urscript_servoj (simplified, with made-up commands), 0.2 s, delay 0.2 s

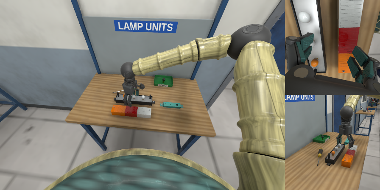R joints 108 15 68 110 -79 -68 19, 599 130 99, 0 0 -100, -95 33 0, 94. Torso joints 668. Camera 129 8 656, 68 7 -73, 10 -99 0
servoj([1.8853, 0.2532, 1.1861, 1.9177, -1.3719, -1.1889, 0.3279])
rq_move(42)
set_torso([0.668])

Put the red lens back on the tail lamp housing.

servoj([1.8728, 0.2528, 1.1939, 2.0188, -1.4259, -1.1769, 0.1114])
set_torso([0.667])
